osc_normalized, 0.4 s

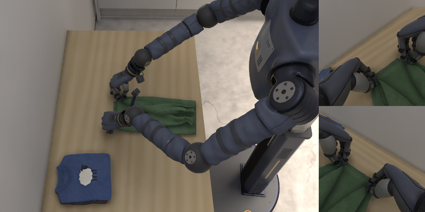R 595 -84 19, -6 22 -97, 98 19 -2, 0, tips 15 36 126, 22 50 126, 4 53 127, -12 54 122, -28 49 110. L 599 43 18, -5 -23 -97, -99 10 3, 1, tips 15 -36 126, 22 -52 126, 4 -54 126, -13 -55 121, -28 -49 110. Base. Camera 407 780 1327, 1 -54 -84, -100 -9 4

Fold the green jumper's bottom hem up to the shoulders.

[-0.005, -0.002, 0.008, 0.000, 0.000, 0.000, 1.00, 0.005, 0.092, -0.023, -0.004, -0.019, -0.005, -0.002, 0.009, -0.004, 0.000, -0.033, 0.001, 0.000, 0.000, 0.000, -0.003, 0.001, -0.002, 0.000, 0.000, 0.000, 1.00, 0.002, -0.039, -0.011, -0.004, 0.013, -0.012, -0.001, 0.001, -0.008, 0.001, 0.040, 0.001, 0.000, 0.000, 0.000, 0.000, 0.000, 0.000]
